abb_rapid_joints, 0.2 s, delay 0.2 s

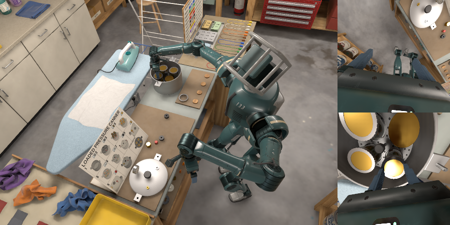R joints 67 73 -68 59 -96 86 -4, 437 -617 138, 0 -1 -100, 18 98 -1, 53. L joints 139 49 -117 91 -59 102 -143, 440 288 423, 0 0 -100, 0 -100 0, 110. Torso joints 388. Base. Camera 527 724 1409, -5 -61 -79, -97 23 -11
T_ROB_R: MoveAbsJ [66.7,73.0,-68.0,59.4,-96.2,86.2,-4.3], vmax, fine, tool0;
T_ROB_R: g_MoveTo 53.0;
T_ROB_L: MoveAbsJ [138.7,49.3,-116.7,90.9,-59.4,102.0,-142.5], vmax, fine, tool0;
T_ROB_L: g_MoveTo 110.0;
Set_torso [387.7];
Set_base [0.0,0.0,0.0];

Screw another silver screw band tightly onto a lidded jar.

T_ROB_R: MoveAbsJ [66.4,72.8,-68.1,59.2,-96.2,85.9,-10.1], vmax, fine, tool0;
